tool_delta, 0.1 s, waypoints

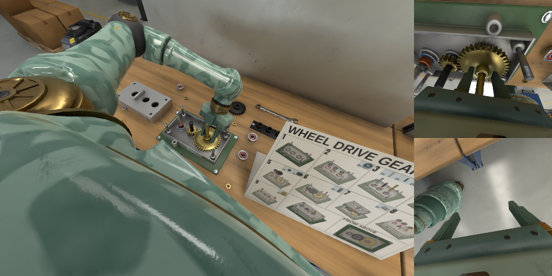R 444 407 -356, 0 100 -1, 77 -1 -64, 110. L 4 468 277, -29 90 -33, 74 -1 -67, 40. Base. Head 40 60. Camera 536, 0 87 50, 100 0 0

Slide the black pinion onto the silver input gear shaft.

R500500500500500502500 L495500489501500500500 B500500500
